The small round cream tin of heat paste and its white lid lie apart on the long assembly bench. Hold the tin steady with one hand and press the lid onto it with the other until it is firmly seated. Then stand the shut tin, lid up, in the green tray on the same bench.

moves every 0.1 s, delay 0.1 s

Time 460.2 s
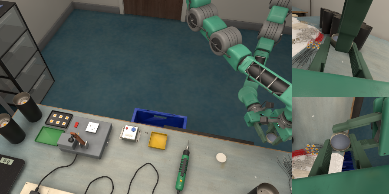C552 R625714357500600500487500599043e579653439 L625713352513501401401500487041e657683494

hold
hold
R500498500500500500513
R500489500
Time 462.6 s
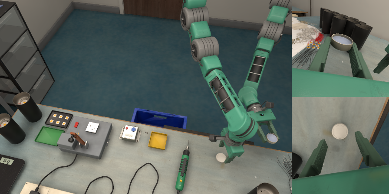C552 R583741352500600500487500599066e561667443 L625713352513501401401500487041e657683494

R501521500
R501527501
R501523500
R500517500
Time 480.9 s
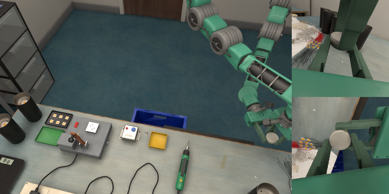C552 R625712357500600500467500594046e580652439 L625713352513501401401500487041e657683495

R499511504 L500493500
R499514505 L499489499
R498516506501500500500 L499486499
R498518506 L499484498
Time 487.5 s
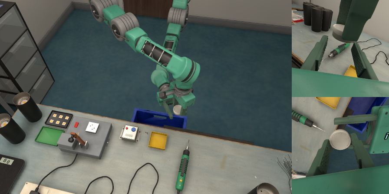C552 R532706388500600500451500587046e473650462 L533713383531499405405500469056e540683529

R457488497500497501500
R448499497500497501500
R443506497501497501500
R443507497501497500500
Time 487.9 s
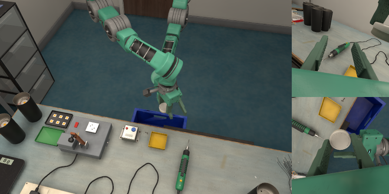C552 R513702387500600500448500586046e465654465 L533713383531499405405500469056e540683529

R443507496500497500500
R442508496500496500500
R442507497500496501500
R443507497500497501500e477504510 Le500501500
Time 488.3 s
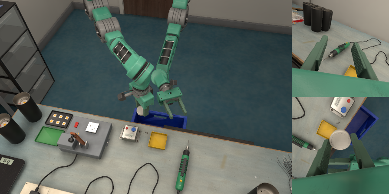C552 R489705385500600500444500583046e453660469 L533713383531499405405500469056e540683529

R443507496500497501500
R443507496500496500500
R443507496500496500500
R443506497500497500500
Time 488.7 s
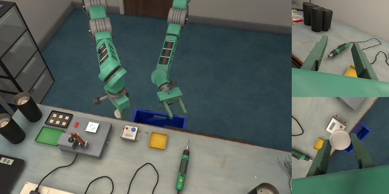C552 R465708384500600500439500580046e444662473 L533713383531499405405500469056e540683529

R442507497500497501500
R443506496500497501500
R443507496500497500500
R443507496500496500500
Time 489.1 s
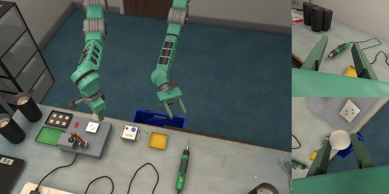C552 R441710382500600500436500577046e436663475 L533713383531499405405500469056e540683529

R443507497500496501500
R443506497500497501500
R442507496500497500500e483495495
R443507496499497500500e482493493 Le500499499
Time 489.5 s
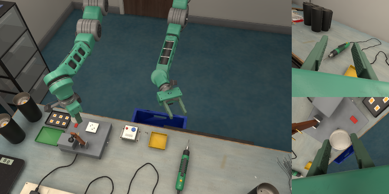C552 R417713381500600500432500573046e429663474 L533713383531499405405500469056e540683529

R443506496499497500500
R444507497500496501500
R444509497500496501500
R446512496500497500500
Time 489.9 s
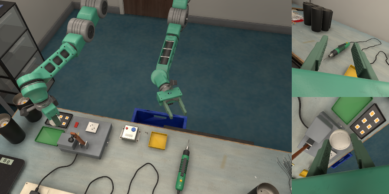C552 R393717379500600500428500570046e421661470 L533713383531499405405500469056e540683529

R461519497499498500500
R477527498
R493528500
R499522500
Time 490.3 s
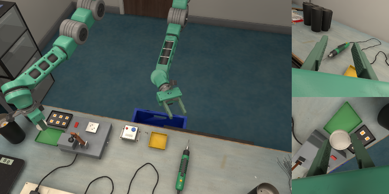C552 R378726378501600500426500568046e414660466 L533713383531499405405500469056e540683529

R501511499
hold
hold
hold
hold
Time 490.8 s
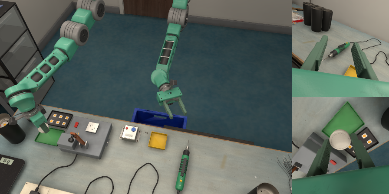C552 R379730378500600500426500568046e414662466 L533713383531499405405500469056e540683529

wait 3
R499511503
R498523504
R498535505
R498538502
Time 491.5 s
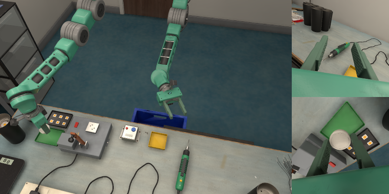C552 R378734379500600500427500568046e414663466 L533713383531499405405500469056e540683529

R499534500
R500526499
R500517500
R500510501
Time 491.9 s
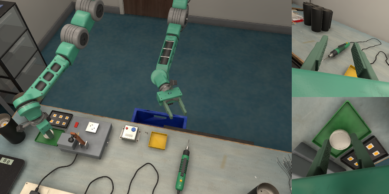C552 R378748380500600500426500568046e413666465 L533713383531499405405500469056e540683529

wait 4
R500500500
hold
hold
hold
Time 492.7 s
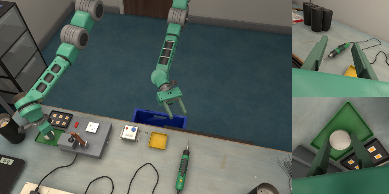C552 R378750380500600500427500568046e413666465 L533713383531499405405500469056e540683529

R500500500500500500511
hold
hold
hold
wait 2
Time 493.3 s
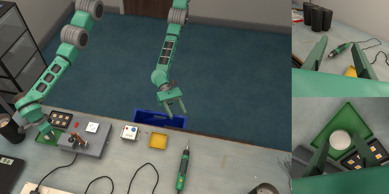C552 R378750380500600500427500568057e413666465 L533713383531499405405500469056e540683529

R500497500
R500489500
R500480500
R500470500
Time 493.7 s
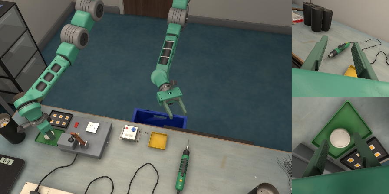C552 R378747380500600499427501568057e413666465 L533713383531499405405500469056e540683529

R501465501
R500462500
R500466500
R500472500
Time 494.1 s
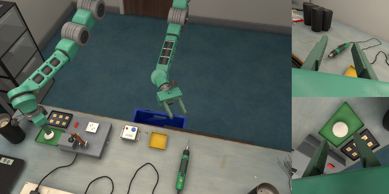C552 R378733380500600499426501568057e414664467 L533713383531499405405500469056e540683529

R500480500
R501491501
hold
R500500500
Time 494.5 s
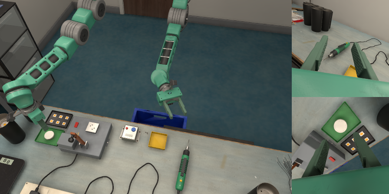C552 R378726380500600499427500568057e414662467 L533713383531499405405500469056e540683529

hold
hold
hold
hold
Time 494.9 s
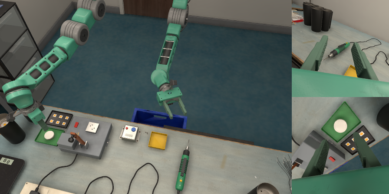C552 R378726380500600500427500568057e414662467 L533713383531499405405500469056e540683529

hold
hold
hold
hold
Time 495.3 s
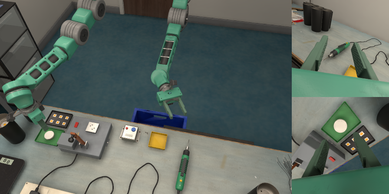C552 R378726380500600500427500568057e414662467 L533713383531499405405500469056e540683529

hold
hold
hold
hold
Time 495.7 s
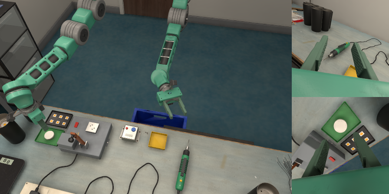C552 R378726380500600500427500568057e414662467 L533713383531499405405500469056e540683529

done
